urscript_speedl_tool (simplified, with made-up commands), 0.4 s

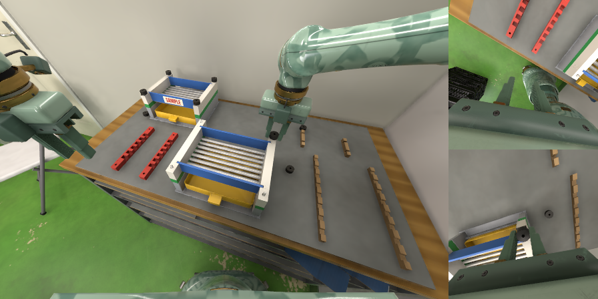R 149 311 319, 0 100 0, 92 0 -39, 25. L -301 236 192, 0 100 1, 100 0 -2, 36. Base. Head 0 50. Camera 456, 0 77 64, 100 0 0

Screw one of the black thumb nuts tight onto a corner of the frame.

right: speedl(in_tool([0.000, 0.001, -0.001, -0.01, 0.01, 0.17]), a=5)
right: rq_move(211)
left: speedl(in_tool([0.000, 0.000, 0.000, 0.00, 0.00, 0.00]), a=5)
left: rq_move(172)
set_base([0.000, 0.000, 0.000])
set_head([0.00, 0.00])
